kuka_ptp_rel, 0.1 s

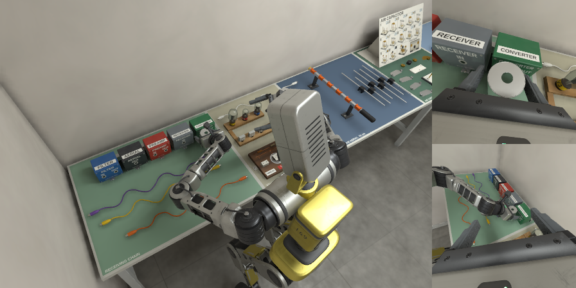R joints 54 42 -12 140 -102 89 2, 375 -110 303, 59 66 -47, 81 -47 35, 110. L joints 69 19 -82 97 -162 72 74, 578 1 70, 81 -13 -57, -16 -99 1, 82. Torso joints 330. Base. Camera -154 532 1156, 47 -39 -79, -63 -78 1

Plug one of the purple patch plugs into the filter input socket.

L: PTP_REL {A1 0.67, A2 1.87, A3 0.34, A4 2.80, A5 2.07, A6 -0.56, A7 -2.01}
